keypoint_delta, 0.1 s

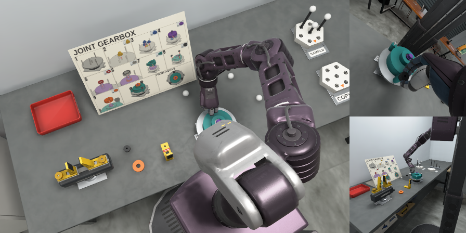R 128 1105 412, 0 100 0, 15 0 -99, 18, tips 11 22 104, 20 54 105, 5 52 105, -8 35 48, -18 34 43. Base. Camera 1207, 0 95 32, 100 0 0

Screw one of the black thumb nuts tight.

R502500501515501484487500516t505517495i499492497m500493497r500500500l500501500 B500500500
